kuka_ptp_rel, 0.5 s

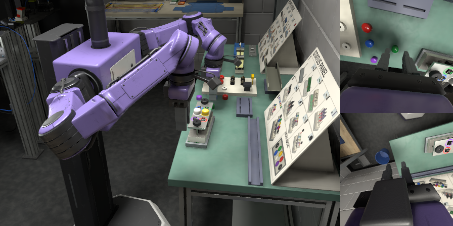R joints 105 63 104 113 -14 -146 -71, 421 -259 182, 0 0 -100, -6 100 0, 28. L joints 103 54 86 121 -43 -112 -68, 416 165 60, 0 0 -100, 13 -99 0, 36. Torso joints 656. Camera 662 -1039 672, -29 82 -49, 95 31 -4

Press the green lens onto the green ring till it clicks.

R: PTP_REL {A1 0.07, A2 -0.08, A3 -0.04, A4 0.00, A5 0.05, A6 -0.02, A7 0.10}
L: PTP_REL {A1 -0.12, A2 0.33, A3 0.12, A4 0.05, A5 -0.14, A6 0.11, A7 -0.45}
L: GRIP(35.9)
